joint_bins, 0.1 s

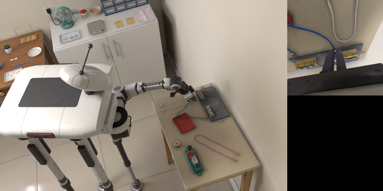R joints -109 71 83 114 -63 -78 -24, 613 395 44, 44 18 -88, -38 93 0, 8. Torso joints 598. Base. Camera 700 -922 1623, -20 64 -75, 98 12 -16

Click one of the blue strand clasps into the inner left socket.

128 128 128 128 128 128 128 0 128 128 128 128
